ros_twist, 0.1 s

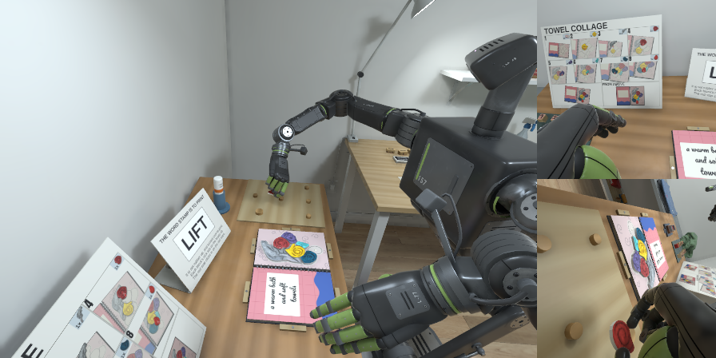R 494 -257 900, 42 7 -91, -17 99 0, 13, tips 18 26 106, 17 66 108, 7 44 67, -10 42 59, -22 40 54. L 449 297 1059, 11 -46 -88, -97 -25 0, 96, tips 15 12 123, 21 -106 124, 4 -106 125, -13 -107 122, -28 -104 102. Base. Camera 623 543 1454, -12 -85 -52, -99 12 3

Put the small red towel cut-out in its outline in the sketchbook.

right_twist: {linear: {x: -0.104, y: 0.275, z: 0.007}, angular: {x: 0.02, y: -0.01, z: -0.05}}
right_gripper: {position: 0.011}
right_thumb: {thumb_x: 0.000, thumb_y: 0.000, thumb_z: 0.000}
right_index: {index_x: 0.000, index_y: 0.000, index_z: 0.000}
right_middle: {middle_x: 0.000, middle_y: 0.000, middle_z: 0.000}
right_ring: {ring_x: 0.000, ring_y: 0.000, ring_z: 0.000}
right_little: {little_x: 0.000, little_y: 0.000, little_z: 0.000}
left_twist: {linear: {x: 0.000, y: 0.000, z: 0.000}, angular: {x: 0.00, y: 0.00, z: 0.00}}
left_gripper: {position: 0.096}
left_thumb: {thumb_x: 0.000, thumb_y: 0.000, thumb_z: 0.000}
left_index: {index_x: 0.000, index_y: 0.000, index_z: 0.000}
left_middle: {middle_x: 0.000, middle_y: 0.000, middle_z: 0.000}
left_ring: {ring_x: 0.000, ring_y: 0.000, ring_z: 0.000}
left_little: {little_x: 0.000, little_y: 0.000, little_z: 0.000}
cmd_vel: {linear: {x: 0.000, y: 0.000}, angular: {z: 0.00}}
